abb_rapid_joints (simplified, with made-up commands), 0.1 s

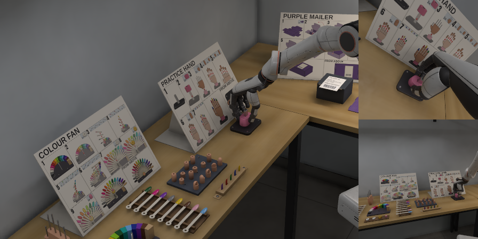R joints -2 43 84 31 26 -60, 796 96 48, 0 0 -100, 91 41 0, 31, tips 21 38 177, 30 90 178, 6 92 178, -18 85 173, -39 87 155. Torso joints 461. Base. Camera -782 1210 1200, 76 -40 -51, -49 -87 -6
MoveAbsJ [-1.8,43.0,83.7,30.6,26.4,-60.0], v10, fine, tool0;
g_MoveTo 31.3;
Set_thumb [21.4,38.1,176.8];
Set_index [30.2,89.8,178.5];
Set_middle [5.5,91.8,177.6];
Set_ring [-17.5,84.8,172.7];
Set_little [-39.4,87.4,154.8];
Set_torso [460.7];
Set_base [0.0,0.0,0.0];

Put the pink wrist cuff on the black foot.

MoveAbsJ [-1.8,43.3,84.0,32.2,25.6,-61.2], v80, fine, tool0;
g_MoveTo 16.4;
Set_thumb [23.1,51.3,173.8];
Set_index [29.0,80.8,176.3];
Set_middle [5.7,88.1,176.1];
Set_ring [-17.6,84.4,172.7];
